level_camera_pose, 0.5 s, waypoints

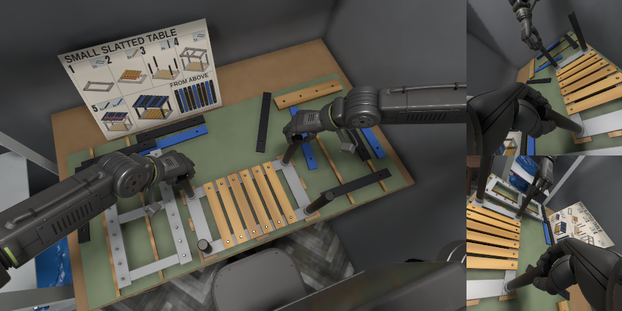R 182 648 316, 1 100 0, -97 1 23, 17, tips 12 22 104, 21 52 106, 5 53 105, -8 35 48, -18 35 43. L -117 648 206, -2 100 -1, -78 -2 -63, 17, tips 13 -23 105, 20 -53 106, 4 -52 105, -8 -34 48, -18 -35 43. Base. Camera 847, 2 92 38, 100 -2 0
R546662329501600500403501523017t500500500i500500500m500500500r500500500l500500500 L471662301498600499422498437017t500500500i500500500m500500500r500500500l500500500 B500500500

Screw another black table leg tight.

R546662329500600500473500596002t503521494i498488496m500489496r499501499 L471662301499600500408500538002t501478492i498514495m500509496r500499499l500501500
